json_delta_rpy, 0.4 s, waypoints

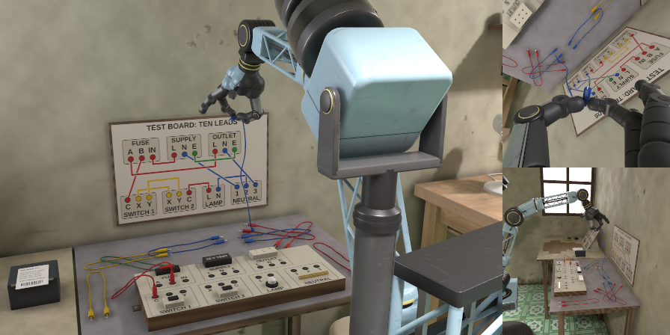R 799 -90 1262, 51 -5 -86, 71 59 39, 4, tips 0 -15 157, 30 94 177, 0 12 160, -30 95 176. Camera -469 645 1519, 82 -51 -27, -53 -85 0

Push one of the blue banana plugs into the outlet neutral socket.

{"arm": {"position": {"x": -71.8, "y": -2.1, "z": -118.3}, "rotation": {"roll": 1.7, "pitch": 23.9, "yaw": 16.4}, "grip": 0.00, "thumb": {"thumb_x": 0.0, "thumb_y": 8.3, "thumb_z": -5.0}, "index": {"index_x": 0.0, "index_y": 0.4, "index_z": 0.0}, "middle": {"middle_x": 0.0, "middle_y": -13.5, "middle_z": -8.1}, "ring": {"ring_x": 0.0, "ring_y": 0.3, "ring_z": 0.1}}}
